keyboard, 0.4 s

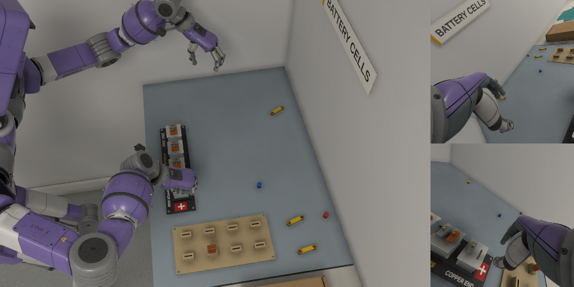R -134 1067 587, 1 100 3, 99 -1 14, 19, tips 15 23 124, 15 71 126, 6 43 72, -10 40 65. L -65 888 945, 0 100 0, -96 0 29, 59, tips 15 -10 124, 24 -84 125, 7 -84 125, -10 -40 66. Base. Camera 1179, -3 82 58, 100 4 0

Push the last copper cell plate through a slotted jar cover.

R> d40 r1 s83 k1 z4 thumb 0 -2 0 index 0 2 0 middle 0 0 1
